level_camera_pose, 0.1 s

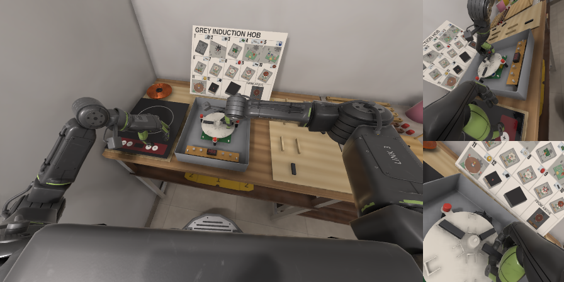R 82 498 446, 0 100 0, 18 0 98, 3, tips 18 33 106, 18 58 108, 7 45 62, -10 43 55, -22 42 51. L -204 443 314, 2 100 3, -83 3 -55, 37, tips 15 -21 124, 23 -73 125, 7 -72 125, -10 -40 66, -22 -39 60. Base. Head 3 55. Camera 551, 0 82 57, 100 0 0
R520624361500600500518500598003t500500500i500500500m500500500r500500500l500500500 L449611328502600503417503445037t500500500i500500500m500500500r500500500l500500500 B500500500 E500500

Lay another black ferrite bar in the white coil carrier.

R521625361500600500518500598000t500505498i501494496m500499501 Li500499500
